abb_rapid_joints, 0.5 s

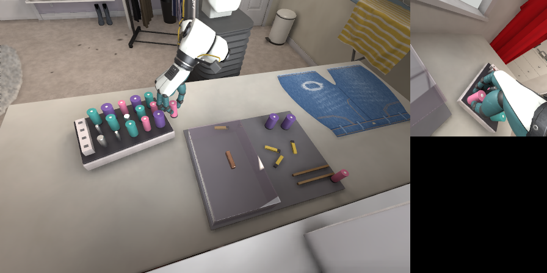R joints 56 22 75 -19 -105 55, 578 -492 160, 0 0 -100, 23 -97 0, 17, tips 16 30 124, 24 61 125, 6 62 125, -9 41 57, -21 40 52. Torso joints 227. Base. Camera 1000 -625 621, -49 31 -82, 45 89 8
MoveAbsJ [56.0,21.6,74.6,-18.8,-105.2,54.9], vmax, fine, tool0;
g_MoveTo 16.7;
Set_thumb [15.5,29.7,123.9];
Set_index [24.4,60.7,125.3];
Set_middle [6.2,62.2,125.3];
Set_ring [-9.5,41.0,57.3];
Set_little [-21.2,40.2,52.0];
Set_torso [227.1];
Set_base [0.0,0.0,0.0];

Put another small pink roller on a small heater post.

MoveAbsJ [52.5,40.9,75.3,5.5,-96.0,41.0], vmax, fine, tool0;
g_MoveTo 1.7;
Set_thumb [16.5,45.4,118.9];
Set_index [22.0,52.7,121.9];
Set_middle [6.3,53.1,121.5];
Set_ring [-10.0,43.6,55.6];
Set_little [-21.1,41.0,51.1];
Set_base [0.1,0.0,0.0];
